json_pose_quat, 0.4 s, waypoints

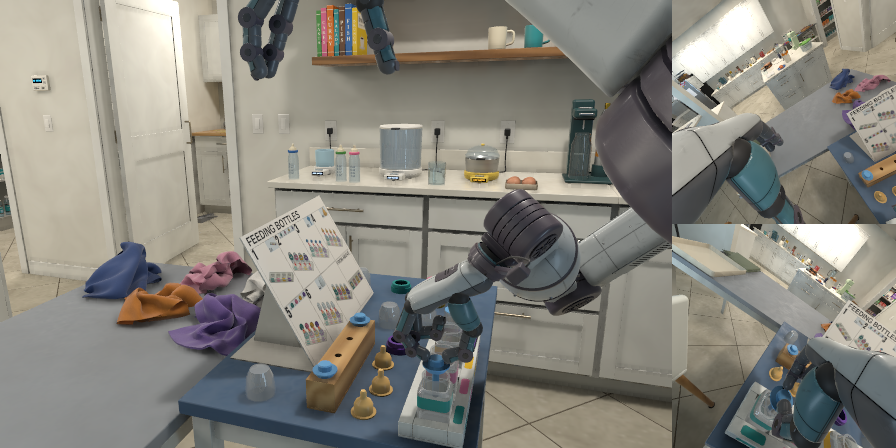R 601 35 119, 0 0 -100, 100 -5 0, 8, tips 24 36 133, 27 74 136, 9 55 84. L 716 213 567, 0 0 -100, -100 0 0, 119, tips 22 14 152, 30 -130 154, 6 -130 154. Base. Camera 529 785 535, 29 -93 -25, -96 -29 -2
{"right": {"position": [0.601, 0.035, 0.119], "rotation": [0.002, 0.723, 0.691, -0.001], "gripper": 0.008, "thumb": [0.024, 0.036, 0.133], "index": [0.027, 0.074, 0.136], "middle": [0.009, 0.055, 0.084]}, "left": {"position": [0.716, 0.213, 0.567], "rotation": [0.000, 0.707, -0.707, 0.000], "gripper": 0.119, "thumb": [0.022, 0.014, 0.152], "index": [0.030, -0.130, 0.154], "middle": [0.006, -0.130, 0.154]}, "base": [0.000, 0.000, 0.000]}

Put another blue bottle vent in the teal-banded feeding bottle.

{"right": {"position": [0.601, 0.034, 0.113], "rotation": [-0.006, 0.723, 0.691, 0.002], "gripper": 0.004, "thumb": [0.024, 0.039, 0.132], "index": [0.027, 0.072, 0.135], "middle": [0.009, 0.055, 0.083]}, "left": {"position": [0.715, 0.213, 0.568]}}
